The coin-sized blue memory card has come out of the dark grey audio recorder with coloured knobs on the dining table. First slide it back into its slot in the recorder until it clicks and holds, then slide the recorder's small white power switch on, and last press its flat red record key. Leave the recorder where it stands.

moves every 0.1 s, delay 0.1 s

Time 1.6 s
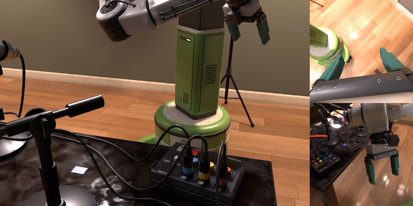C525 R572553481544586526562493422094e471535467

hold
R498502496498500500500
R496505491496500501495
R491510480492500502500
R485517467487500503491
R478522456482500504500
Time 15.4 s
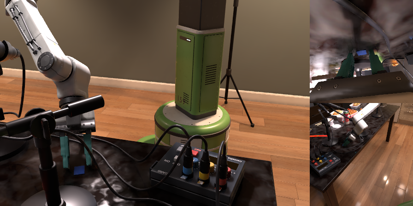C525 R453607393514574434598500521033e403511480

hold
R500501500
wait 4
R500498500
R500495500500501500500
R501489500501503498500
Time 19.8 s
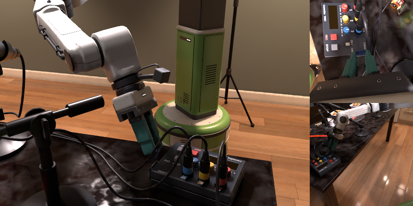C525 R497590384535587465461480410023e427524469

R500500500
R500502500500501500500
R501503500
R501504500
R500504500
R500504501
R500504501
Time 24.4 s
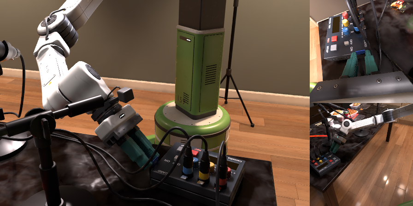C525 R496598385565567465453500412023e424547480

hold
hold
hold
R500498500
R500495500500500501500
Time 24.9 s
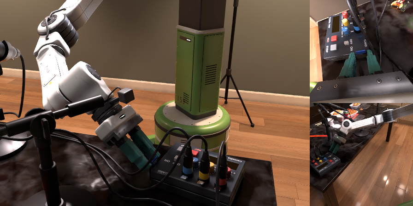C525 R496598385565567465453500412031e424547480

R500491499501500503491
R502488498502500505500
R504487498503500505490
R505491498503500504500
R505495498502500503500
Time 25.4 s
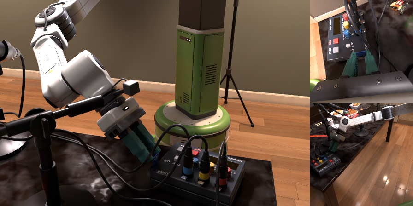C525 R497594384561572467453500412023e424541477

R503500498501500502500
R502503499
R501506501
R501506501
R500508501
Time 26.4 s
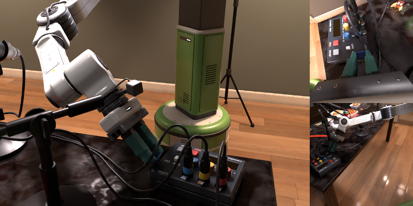C525 R498594383561572467453500412023e426540476

hold
hold
R499510501501500503500
R500507501501500502500
R500504500501500501500
R501501500500500500500
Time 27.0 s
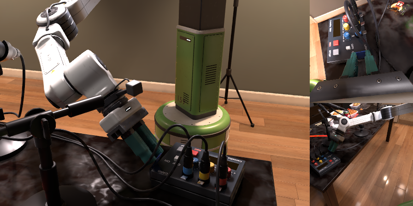C525 R498594383561572467453500412023e426541476

hold
hold
hold
R500501500499500498500
R499501501497500495500
R498501501496500493500
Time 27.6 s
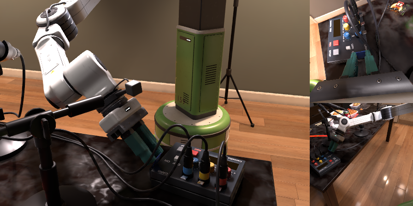C525 R498594383562571467453500412023e425542476

R498501501496500492500
R498502501496500493500
R498503501497500494500
R498503501497500495500
R498504501498500496500
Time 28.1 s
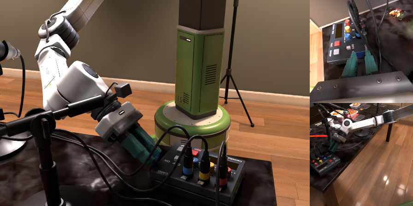C525 R497595384570560462453500412023e424549482

R499504501498500497500
R499505501
R500505500
R500503500
R500501500
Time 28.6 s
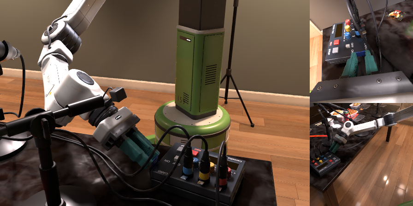C525 R497597384573556461453499412023e425553484

R500501500
hold
hold
R500501500501501500510
R500501500501501500508
hold
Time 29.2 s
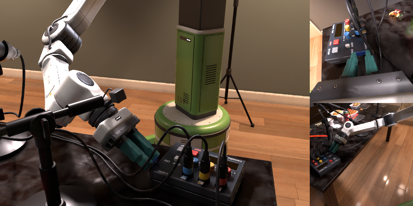C525 R496597384573556461452500412023e425554484

hold
hold
hold
hold
hold
R500496500501500502500
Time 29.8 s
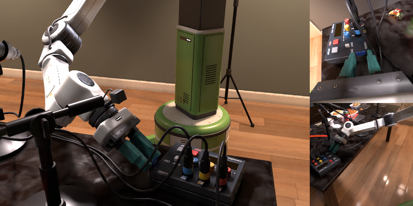C525 R497598384573556461452500412031e425554484

R500492500502499505496
R500489500504499508500
R501489500505500510487
R503492500506500511500
R505495499506500511495
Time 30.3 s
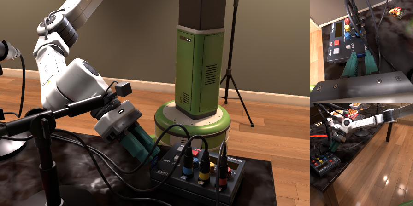C525 R497593384565567464453500412014e423543478

R504498499504500508500
R501501499502500504500
R500504500
R501505500
R500505500
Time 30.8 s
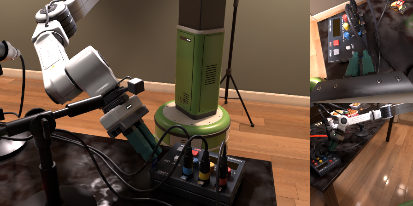C525 R498593383559574468453500412013e426539475

R500506500
R500507500
R500507500
R500506500
R500505500
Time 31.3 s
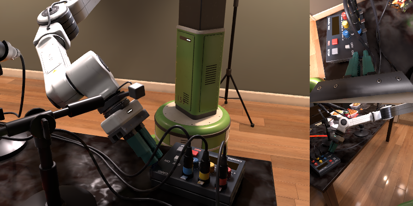C525 R498596383559574468453500412013e427540475

hold
R500503500
hold
hold
R499498500
R500493501500502500497
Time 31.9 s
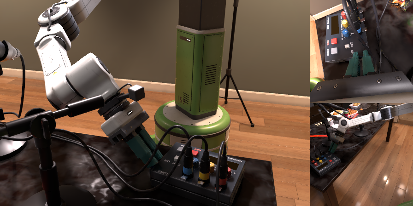C525 R498597383559574468453500412013e427541475

R507486502499508499500
R516483503498513497487
R528488504498514497500
R535496504498512498500
R533502501
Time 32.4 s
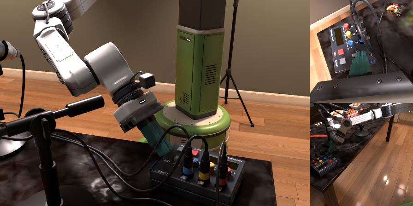C525 R506591385555572457438500421000e423537475

R524506498500502499500
R512508497
R504508499
R498506501
R497503503
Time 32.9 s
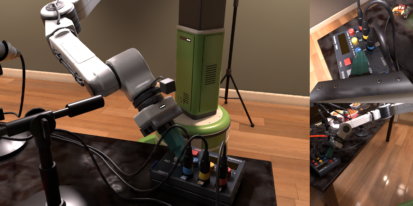C525 R514595384554571454436500424000e430537472

R495500503
R493500504
R492500504
R492500504
R495500503
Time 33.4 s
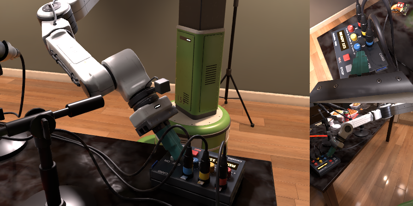C525 R511595386554571454436500423000e426537474

R498499502
R503497501
R510494502
R519493508
R525495513
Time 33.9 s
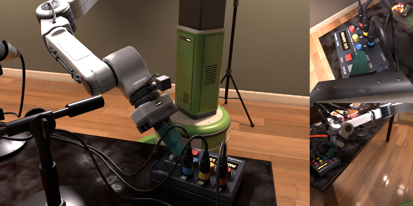C525 R515593388554571455436500424000e427535473

R522498512
R516501509
R507502504
hold
R500500500
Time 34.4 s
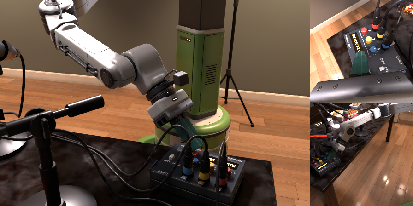C525 R522593391554571455436500423000e429533471

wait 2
R500501500
R500503500
R500504500
R500503500
R500502501
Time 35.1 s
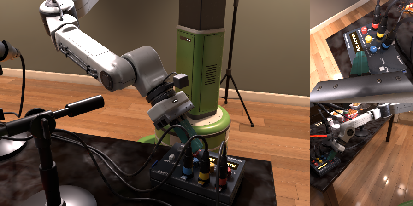C525 R522595391554571455436500423000e429534471

R500503501
hold
hold
hold
R501498500
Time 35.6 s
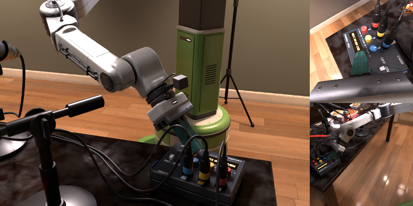C525 R521595391554570454436500424000e430535472

R501494501500500500510
R501487503500500500508
R500480505500500500530
R500472511
R501468518500500500540
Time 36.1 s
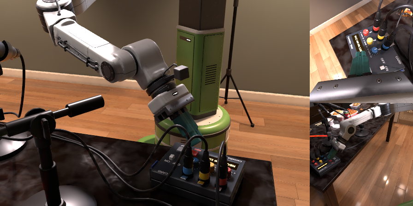C525 R522589393554571454436500424005e428531471

R501466524500500501540
R502466526500500500540
R501467526500500500540
R501469524500500500540
R501476518500500500540
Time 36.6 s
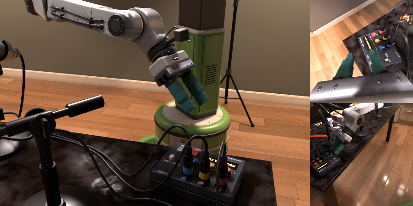C525 R522572406554570454435500424048e419519471

R501485512501500500540
R501493505501500500532
R501497502
hold
hold
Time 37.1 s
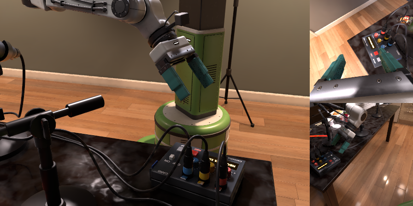C525 R523566410554571454435500424093e417514472

R500500500
hold
hold
hold
hold
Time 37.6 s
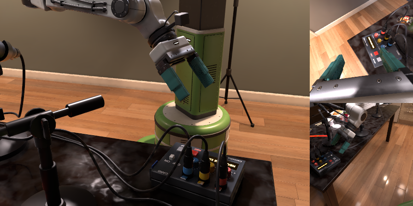C525 R523566410554571454435500424094e417514472

hold
hold
hold
hold
hold
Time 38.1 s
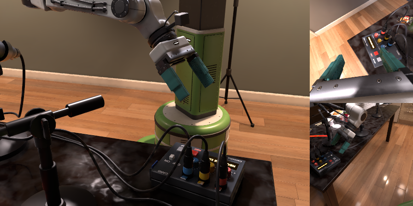C525 R523566410554571454435500424094e417514472

hold
hold
hold
hold
hold
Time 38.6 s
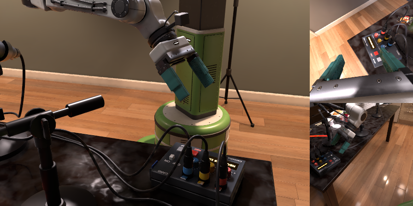C525 R523566410554571454435500424094e417514472

done
